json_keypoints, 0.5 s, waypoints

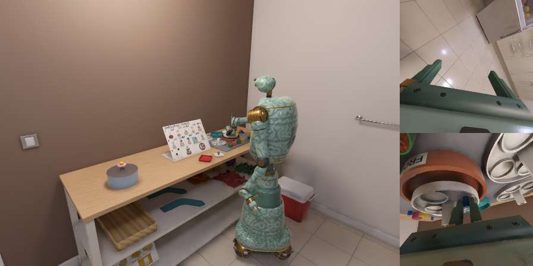R 499 -289 940, 52 -33 -79, 53 85 -1, 15. L -77 325 589, -75 26 -60, -18 80 57, 110. Base. Camera -395 1623 1621, 52 -80 -30, -84 -54 0
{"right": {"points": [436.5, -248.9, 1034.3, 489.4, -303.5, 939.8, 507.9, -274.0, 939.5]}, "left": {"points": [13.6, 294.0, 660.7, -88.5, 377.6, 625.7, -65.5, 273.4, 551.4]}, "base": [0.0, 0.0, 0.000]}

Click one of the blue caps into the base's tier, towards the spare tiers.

{"right": {"points": [436.0, -249.5, 1029.8, 493.6, -297.4, 935.5, 504.2, -280.5, 935.5]}}
